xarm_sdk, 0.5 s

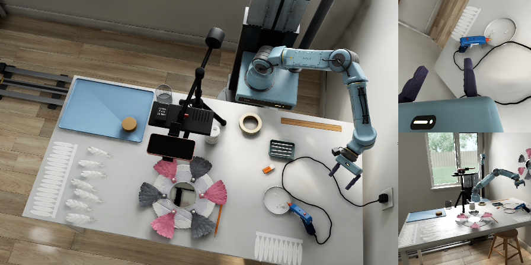R 638 313 246, 74 -42 -53, -64 -68 -35, 72. Base. Camera 1151 -206 1617, -40 -3 -92, -18 98 4
arm.set_servo_cartesian([637.9, 312.7, 245.6, -146.5, -50.5, -70.5])
arm.set_gripper_position(846)
base.move(0.0, 0.0, 0.0)

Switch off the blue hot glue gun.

finish()
